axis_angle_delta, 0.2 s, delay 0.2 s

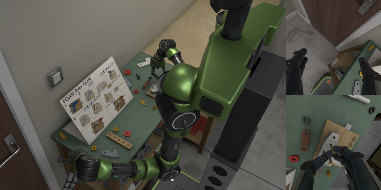R 447 -352 91, -23 -1 -97, -84 -50 20, 0, tips 0 -9 145, 12 9 148, -12 6 146. L 421 459 180, 45 21 -87, 61 -78 13, 126, tips 0 75 145, 12 -74 147, -12 -74 147. Base. Camera -132 779 1281, 36 -58 -73, -83 -55 3

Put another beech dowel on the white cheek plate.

right position: 0.0 0.0 -1.8; rotation: -0.97 0.25 0.03 0.7; thumb: 0.0 0.2 -0.1; index: 0.0 -0.5 -0.2; middle: 0.0 0.0 0.0
left position: 0.0 0.0 0.0; index: 0.0 0.0 0.0
base: 0.0 0.0 0.0
